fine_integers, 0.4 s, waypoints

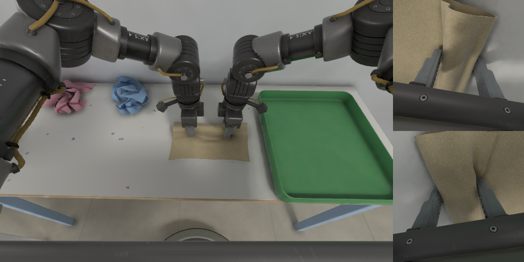R 524 -108 18, 0 5 -100, -100 2 0, 52. L 526 17 18, 0 -5 -100, 100 -2 0, 50. Base. Head 0 55. Camera 122 0 570, 57 0 -82, 0 -100 0
52351,-10829,1816,-21703,22213,555,5236,52560,1704,1839,22180,21754,-628,4956,0,0,0,10,9588

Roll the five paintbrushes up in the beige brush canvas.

52625,-10829,1869,-21701,22221,561,4639,52873,1687,1812,22163,21737,-588,4507,1,1,-1,20,9586
